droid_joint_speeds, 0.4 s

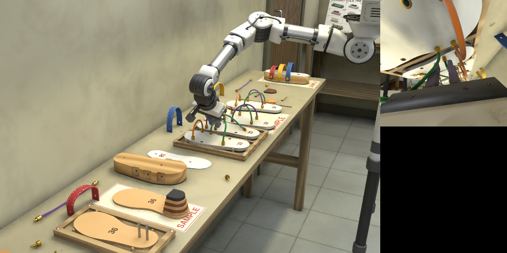R joints -9 102 -120 79 -77 100 2, 674 274 66, 2 -60 -80, 98 -13 13, 20. Torso joints 676. Base. Camera 74 1677 659, 42 -83 -37, -89 -45 0

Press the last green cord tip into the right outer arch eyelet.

[0.47, 0.31, 0.36, 0.72, -0.07, -0.41, -0.16, 0.71, 0.000, 0.000, 0.000, 0.000]
